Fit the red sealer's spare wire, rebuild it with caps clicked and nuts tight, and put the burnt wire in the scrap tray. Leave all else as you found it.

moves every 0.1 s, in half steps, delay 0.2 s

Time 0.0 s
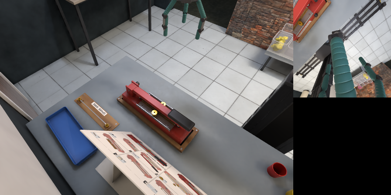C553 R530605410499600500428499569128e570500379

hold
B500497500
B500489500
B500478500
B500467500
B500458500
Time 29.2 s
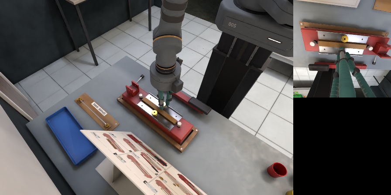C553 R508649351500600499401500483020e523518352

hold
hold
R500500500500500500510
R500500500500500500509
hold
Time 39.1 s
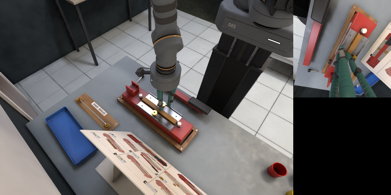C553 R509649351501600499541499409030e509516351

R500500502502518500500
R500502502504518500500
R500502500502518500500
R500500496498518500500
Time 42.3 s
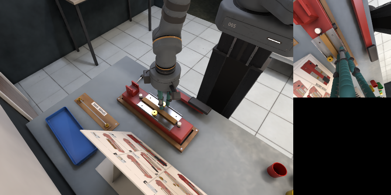C553 R508649352501600500539500592020e526519352

R503500494498376500500
R503500494498378500500e512502499
R503500494496378500500
R503500494496376502500
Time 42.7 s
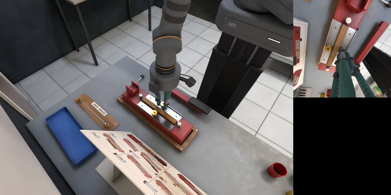C553 R508649352501600500452500588020e526519352

R503500494496376500500
R503500494498378500500
R504500496498390500500
R504500496498432500500
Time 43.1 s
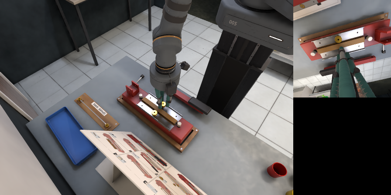C553 R508649352501600499400501506020e527519353

hold
hold
R500500500500500500500
hold
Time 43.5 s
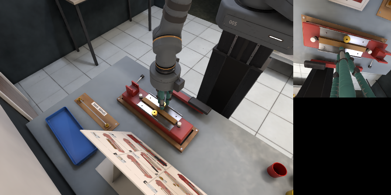C553 R508649352500600499403500477020e527519353

hold
hold
hold
R502500498500500500510
R502500498500498500509
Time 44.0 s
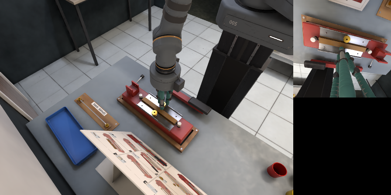C553 R508649352500600499403500477020e527519353

R502500498
hold
R500500498500522498500
R500500500500568498500
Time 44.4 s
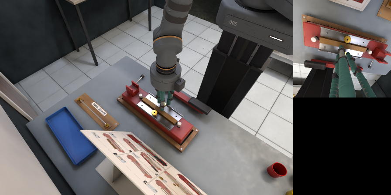C553 R508649351500600499403500476030e527519352

R500500500500602500500
R500500500502614500500
R500500500502616498500
R500500500502618498500
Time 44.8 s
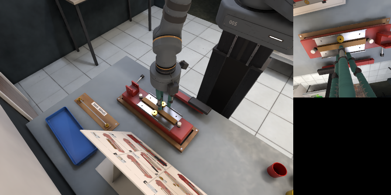C553 R509649351500600499408501539030e526519352

R500500500500596500482
R500500500500548500500
hold
hold
